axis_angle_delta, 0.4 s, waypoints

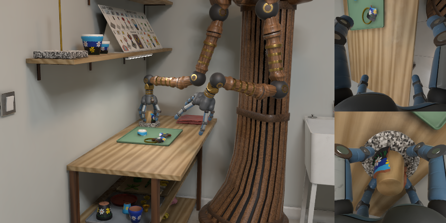R 403 -650 855, -1 1 -100, 56 -83 -1, 101, tips 0 -60 179, 61 0 179, 0 60 179, -61 0 179. L 476 144 1012, 14 -60 -79, -99 -5 -13, 195, tips 0 110 179, 110 0 179, 0 -110 179, -110 0 179. Base. Camera 1568 2061 1459, -43 -88 -18, -90 43 1

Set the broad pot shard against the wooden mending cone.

right position: 0.4 1.5 7.2; rotation: -0.32 -0.75 -0.58 3.8; gripper: 8.4; thumb: 0.0 0.7 -0.1; index: -0.8 0.0 -0.1; middle: 0.0 -0.8 -0.1; ring: 0.9 0.0 -0.1
left rotation: -0.62 -0.78 0.04 0.1
base: 0.0 0.0 0.0
